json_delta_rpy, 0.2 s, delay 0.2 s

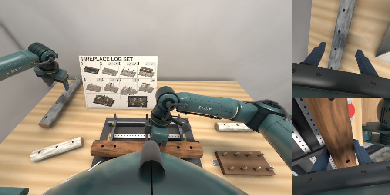R 259 -15 101, -37 17 -92, -93 -2 37, 54. L 541 485 153, 17 35 -92, 2 -93 -35, 72. Base. Head 2 46. Camera 110 3 527, 69 2 -72, 3 -100 0

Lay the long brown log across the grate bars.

{"right": {"position": {"x": -1.0, "y": 0.0, "z": -0.6}, "grip": 0.41}}
